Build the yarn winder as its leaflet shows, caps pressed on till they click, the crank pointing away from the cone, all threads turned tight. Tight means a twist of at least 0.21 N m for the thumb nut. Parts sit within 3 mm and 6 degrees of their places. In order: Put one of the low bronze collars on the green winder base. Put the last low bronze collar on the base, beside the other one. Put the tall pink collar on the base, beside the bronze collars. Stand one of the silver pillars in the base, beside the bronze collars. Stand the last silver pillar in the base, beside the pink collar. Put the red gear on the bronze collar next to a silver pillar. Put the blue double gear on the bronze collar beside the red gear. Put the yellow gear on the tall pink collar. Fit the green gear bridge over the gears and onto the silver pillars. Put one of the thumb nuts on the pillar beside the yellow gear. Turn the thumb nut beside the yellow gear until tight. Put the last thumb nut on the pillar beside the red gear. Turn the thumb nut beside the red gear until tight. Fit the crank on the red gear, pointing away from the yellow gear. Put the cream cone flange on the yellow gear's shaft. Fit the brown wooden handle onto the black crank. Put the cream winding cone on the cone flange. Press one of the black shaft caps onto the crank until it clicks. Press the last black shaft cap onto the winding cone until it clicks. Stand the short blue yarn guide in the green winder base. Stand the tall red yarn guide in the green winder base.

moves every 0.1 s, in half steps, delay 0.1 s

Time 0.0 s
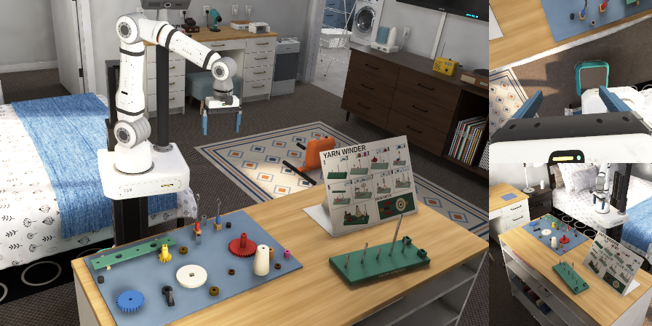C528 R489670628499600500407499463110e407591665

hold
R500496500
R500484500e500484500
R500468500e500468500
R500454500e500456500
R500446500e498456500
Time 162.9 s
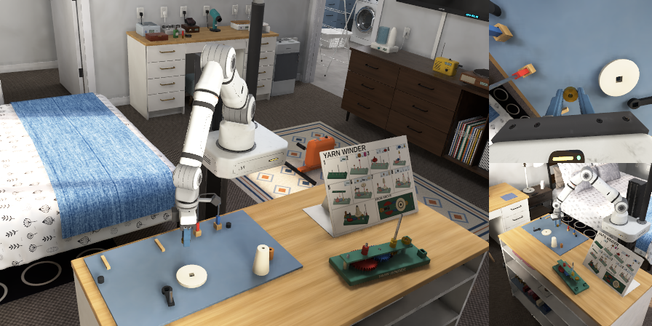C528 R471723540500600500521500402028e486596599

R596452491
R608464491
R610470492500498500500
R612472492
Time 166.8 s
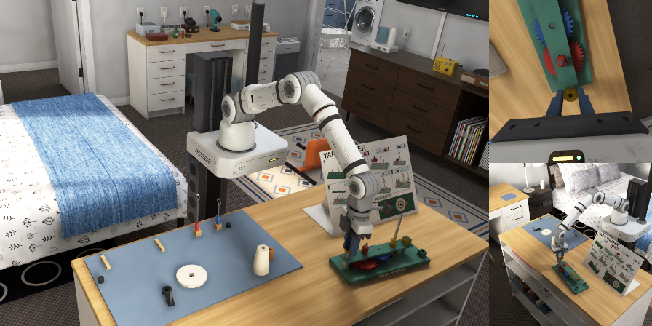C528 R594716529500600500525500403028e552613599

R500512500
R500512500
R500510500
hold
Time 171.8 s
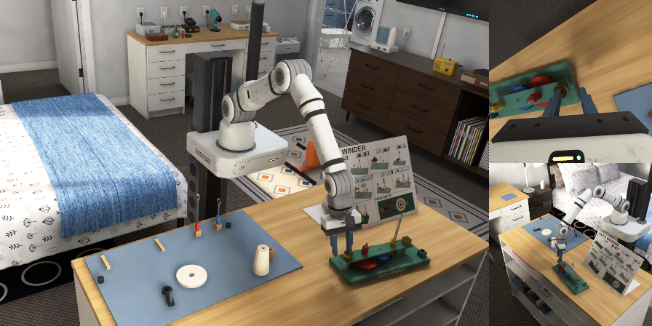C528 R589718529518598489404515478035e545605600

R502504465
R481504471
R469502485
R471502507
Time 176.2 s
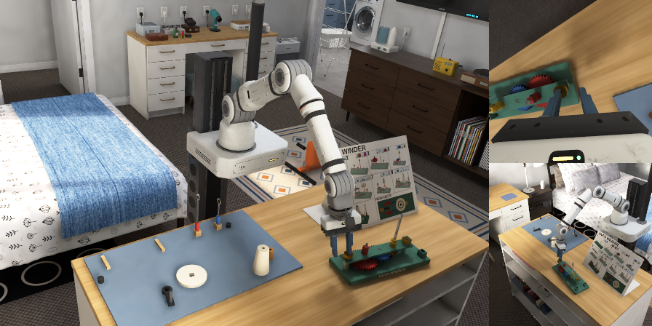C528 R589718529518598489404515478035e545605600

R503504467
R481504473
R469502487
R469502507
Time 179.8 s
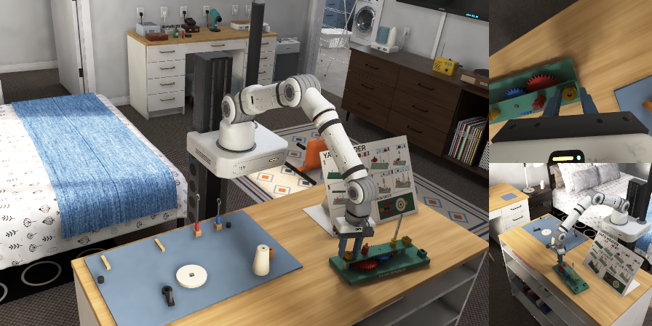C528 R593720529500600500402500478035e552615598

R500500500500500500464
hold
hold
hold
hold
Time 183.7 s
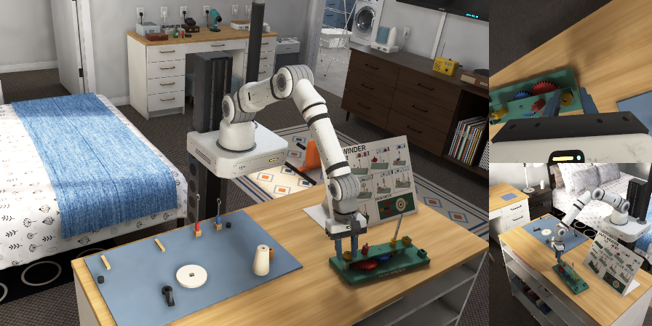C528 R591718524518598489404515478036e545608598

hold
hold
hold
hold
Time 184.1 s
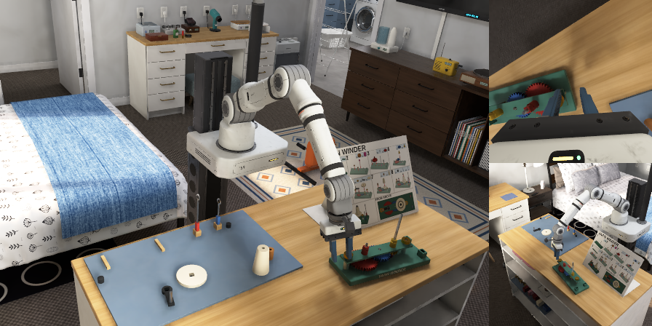C528 R587719523518598489404515478036e544608598

hold
R494500515
R490500528
R501500534
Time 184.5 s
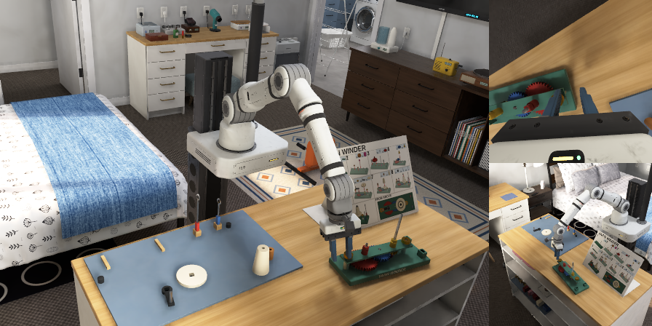C528 R587718524518598488404515478036e543607598

R518500525
R530502507
R529502491
R517500477
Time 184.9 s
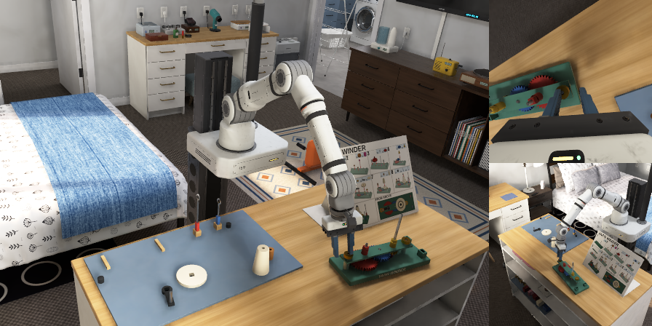C528 R590718528518598489404515478036e545605600

R501502467
R480502475
R470500489
R471500509
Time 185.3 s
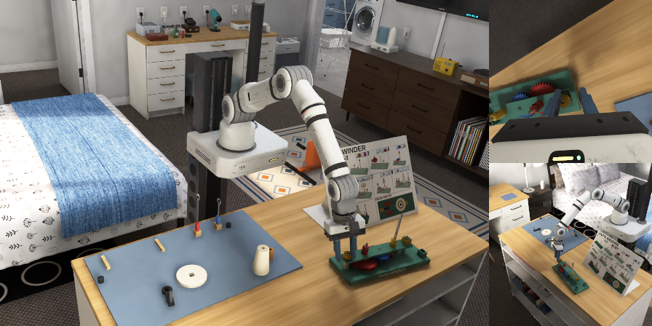C528 R590718524518598489404515477036e545608598

R479500524
R499500531
R519500527
R530500509
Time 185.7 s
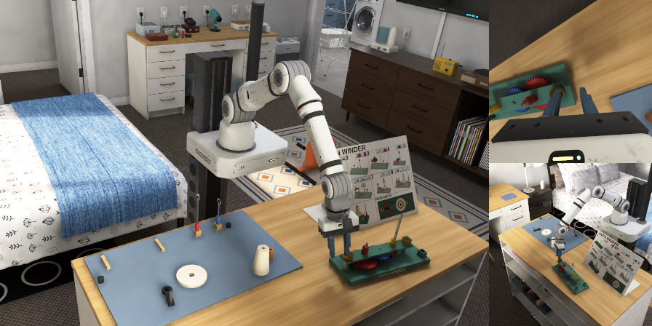C528 R587718528518598489404515478036e543605599

R531500493
R520492489
R509484494500500502500
R503484504506500509500
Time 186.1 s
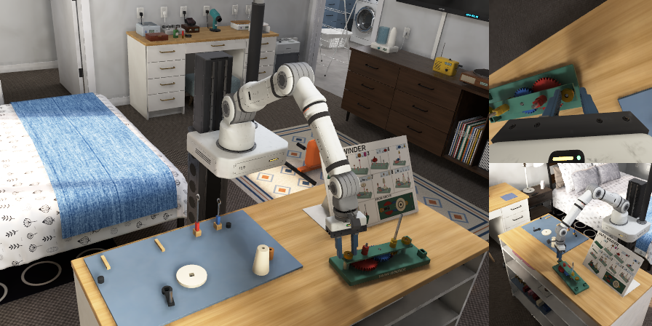C528 R592718527518598489404515478036e546606600

R504490510513500518500
R506498509516500526500
R506502509516500526500
R503512508511500516500
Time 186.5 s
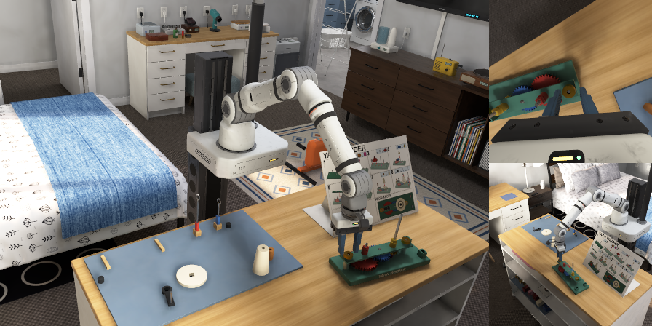C528 R593716529505600497402504478036e549609599

R501520504505500507500
R500522500
R500514500
R500508500
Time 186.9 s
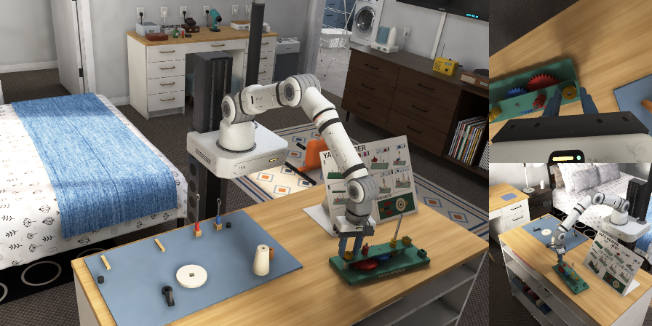C528 R593719529499600501402500478036e552615598

hold
hold
R500500502500500500464
hold
hold
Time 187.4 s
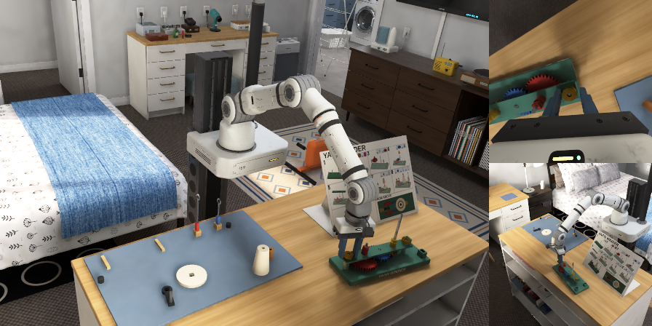C528 R593720529500600501402500478036e552615597

hold
hold
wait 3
R496498499500500500510
R496498499500500500509
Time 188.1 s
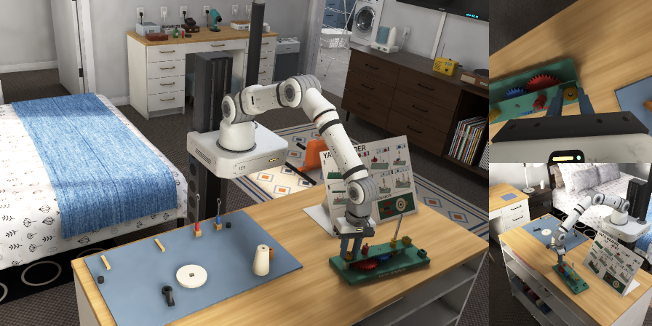C528 R594720529500600501402500478027e552615598

hold
hold
R500492502
R500476500
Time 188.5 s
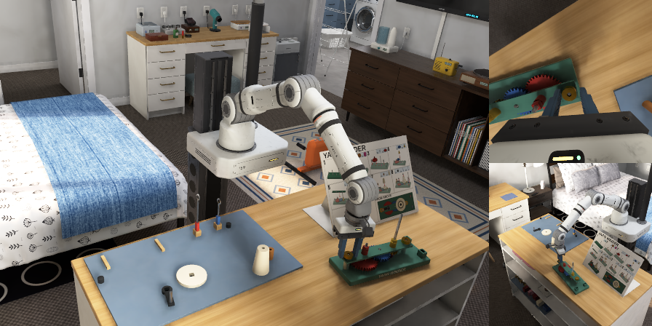C528 R593720529500600501402500478036e552615597

R498472498495500495500
R497482494490500485500
R495496493486500476500
R492500489483500472500
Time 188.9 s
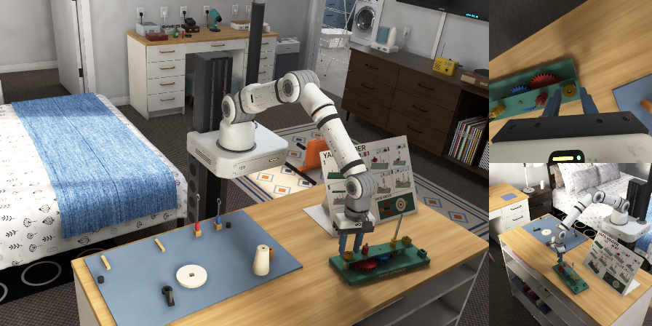C528 R593716529504600497402503478036e550611599

R492504491486500478500
R497510496492500489500
R499514492
R496510478
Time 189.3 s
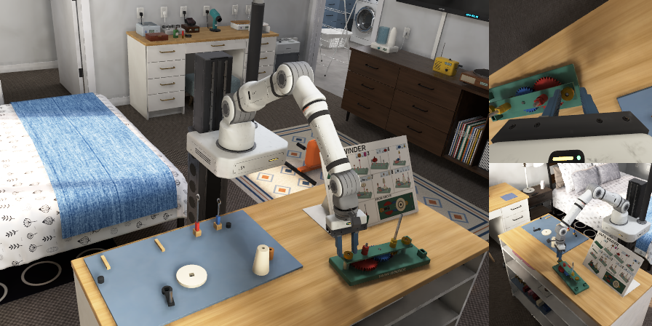C528 R592717527518598489404515477036e546606600

R486504474
R473500482
R469500499
R473500519
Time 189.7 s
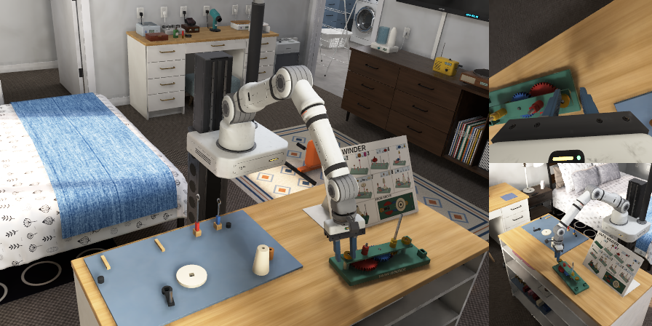C528 R590719523518598489404515477037e545608598

R491500530
R511500531
R527500518
R530500499
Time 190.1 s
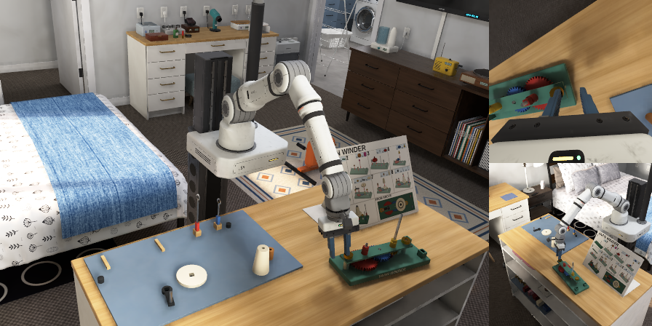C528 R587719528518598489404515477036e544605600

R523500482
R509500470
R489500471
R473500482
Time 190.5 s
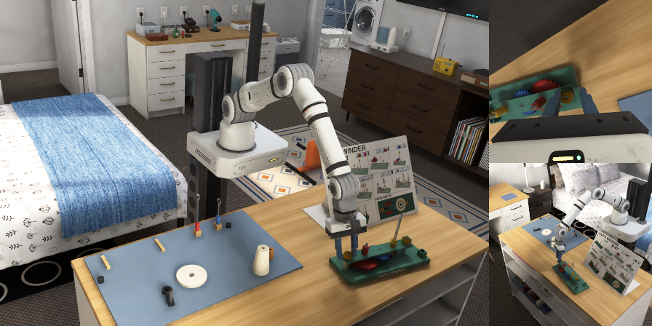C528 R592719526518598489404515477036e546608599

R470500501
R475500518
R490500528
R509500531
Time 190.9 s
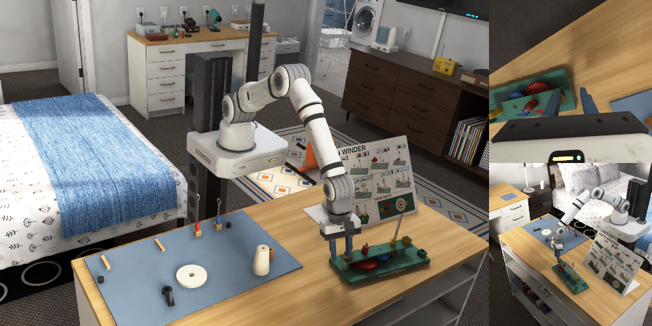C528 R587719525518598489404515477036e543606598

R525500518
R533500501
R527496490
R515486492
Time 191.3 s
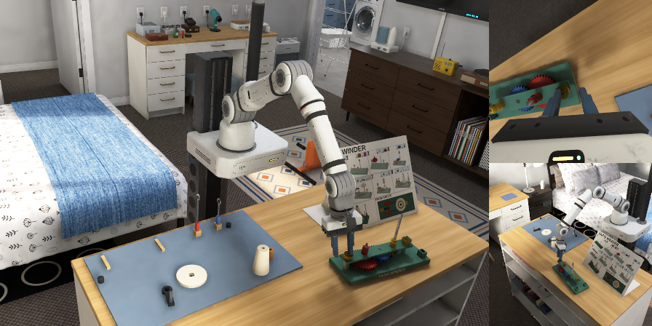C528 R590719528518598489404515477036e545605600

R504484499503500506500
R503486506508500515500
R506496509516500524500
R508500511517500528500
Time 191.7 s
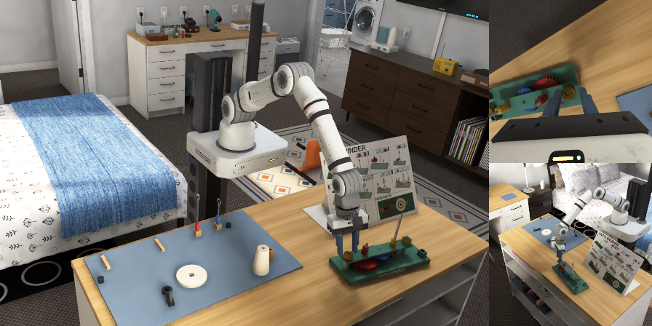C528 R592716528514599491403512478036e547607600

R503506508514500522500
R501516504
R498524502
R500520502
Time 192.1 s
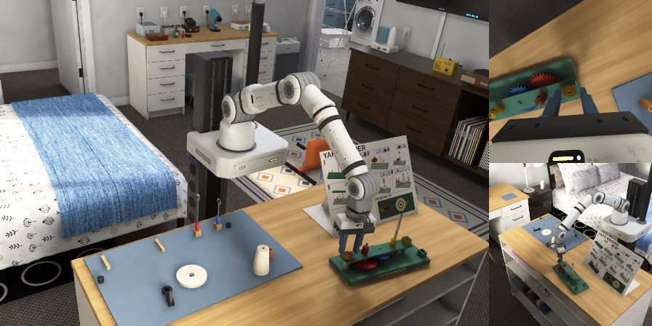C528 R593717529499600500402500478036e552614598

R500512502
hold
hold
R500498500500500500464
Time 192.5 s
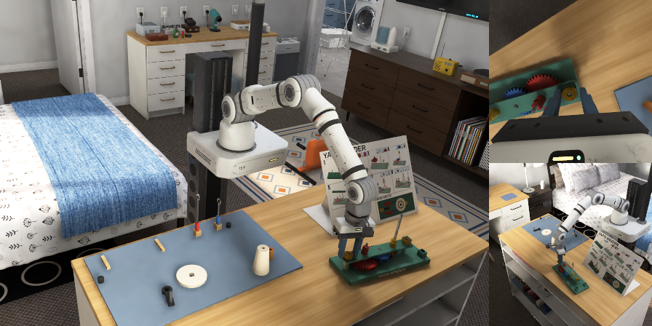C528 R593720529500600500402500478036e552615598

hold
hold
hold
hold
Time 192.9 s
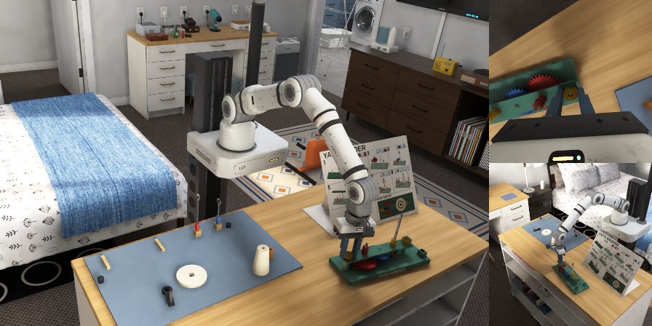C528 R594720529500600500402500478028e552615598

hold
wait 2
R496500499500526500500
R496500499500550500500
R496500499500564500500
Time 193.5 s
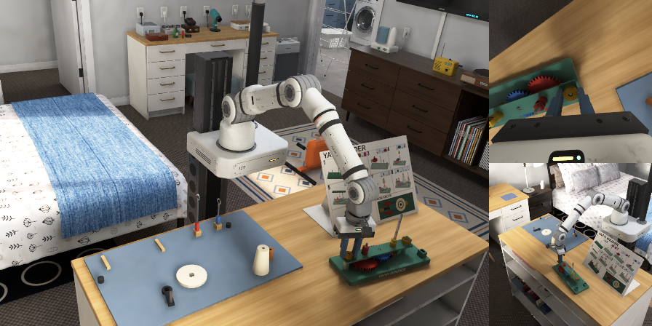C528 R594720529500600500401500489028e552615598

R496500499500562500500
R496500499500542500500
hold
hold
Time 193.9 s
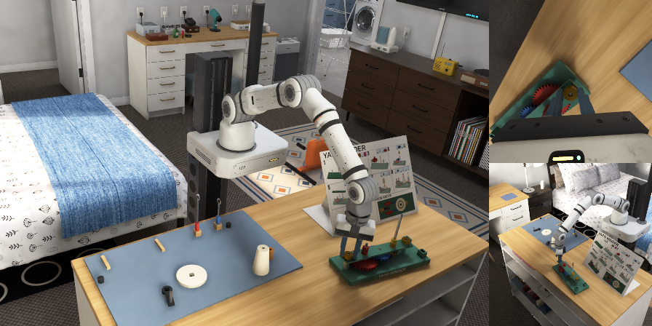C528 R594720529500600501403500523028e552615598

hold
R494498499500526500500
R494498499500550500500
R494498499500564500500
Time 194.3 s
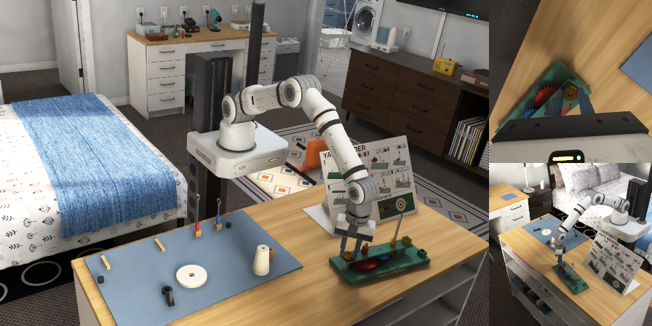C528 R594720529500600501406500533028e552615598

R494498499500562500500
R494498499500542500500
hold
hold
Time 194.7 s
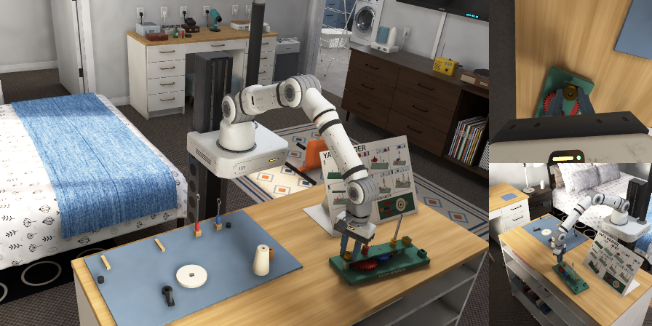C528 R594720529500600501422500563028e552615597

hold
R494498499500526502500
R494498499500552502500
R494498499500566502500
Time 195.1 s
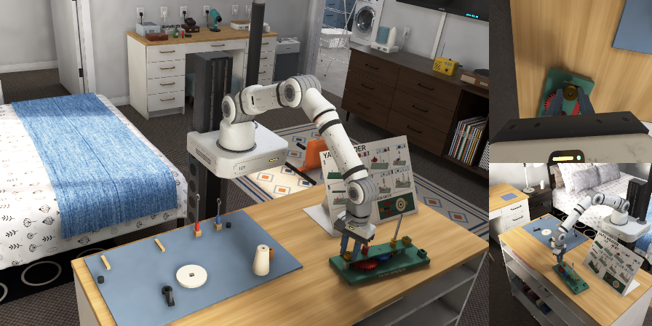C528 R594720529500600501429499571028e552615597

R494498499500562502500
R496498501500542500500
hold
R498498502500506500500
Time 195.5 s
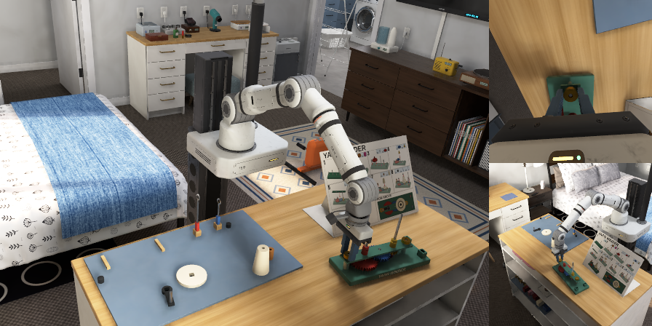C528 R593720529500600501457499590028e552615597

hold
hold
R498498502500524500500
R498498502500550500500
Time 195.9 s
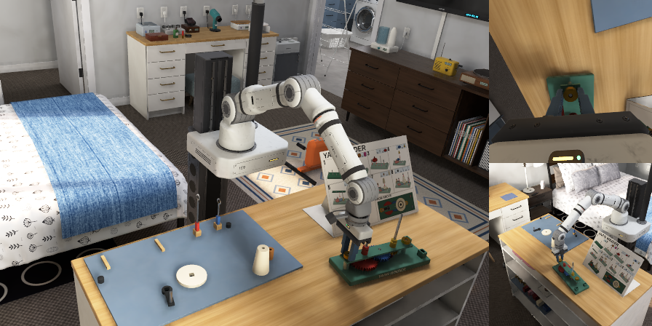C528 R593720529500600501459499591027e552615597

R498498502500564500500
R498498502500562500500
R500498500500542500500
hold
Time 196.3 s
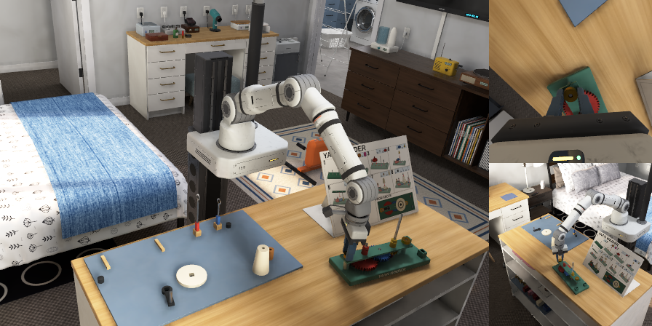C528 R593720529500600500498500600026e552615598

hold
hold
R500500500500502500510
hold
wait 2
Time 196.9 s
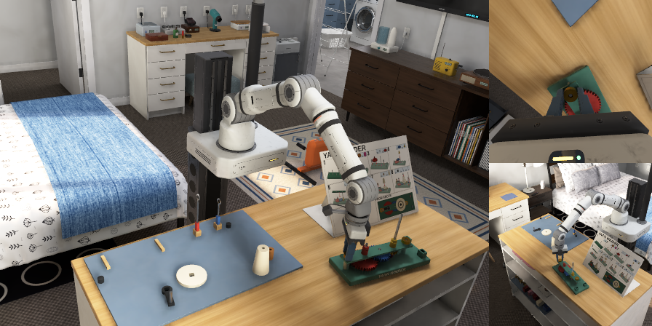C528 R593720529500600501501500600029e552615597

R500498500500502500500
hold
R500500500500480500500
R498500500500440500500
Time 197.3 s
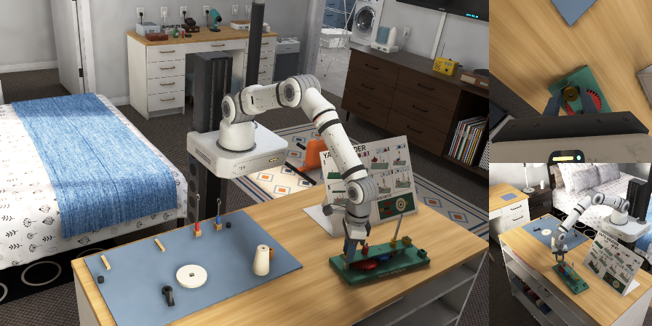C528 R593720529500600501503499600036e552615597

R498500500500408500500
R500498502500398500500
R500500502500396500500
R500500500500396500500
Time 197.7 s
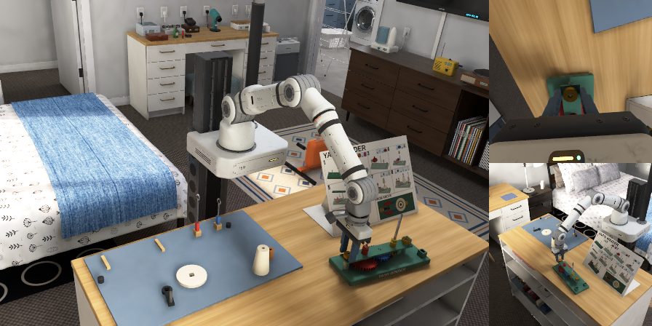C528 R593720529500600501452499587036e552615597

R500500500500396500500
R500498500500396500500
R500498500500396500500
R500500500500396500500
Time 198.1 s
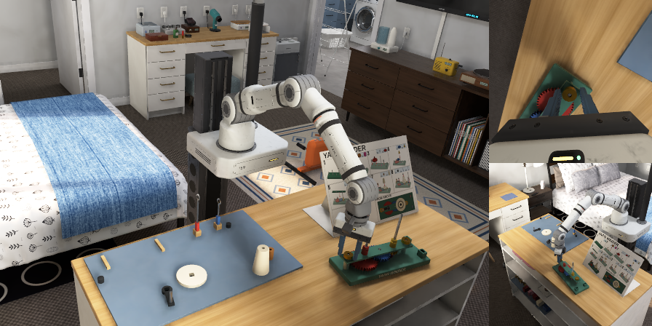C528 R593720529500600501406500533036e552615597

R498500500500418500500
R500500500500456500500
hold
hold
